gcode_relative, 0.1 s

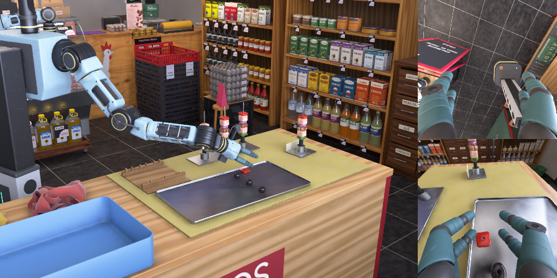R 346 -783 71, 77 -35 -53, -41 -91 0, 40, tips 19 -28 131, 19 28 131, -19 28 131, -19 -28 131. L 419 341 303, 0 0 -100, 0 -100 0, 112, tips 19 66 131, 19 -66 131, -19 -66 131, -19 66 131. Base. Camera -1122 -1576 751, 79 52 -34, 55 -84 0

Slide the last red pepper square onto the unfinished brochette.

T1 G91 G1 X-1.4 Y-3.9 Z-7.4
T2 G91 G1 X-0.1 Y-0.3 Z0.1
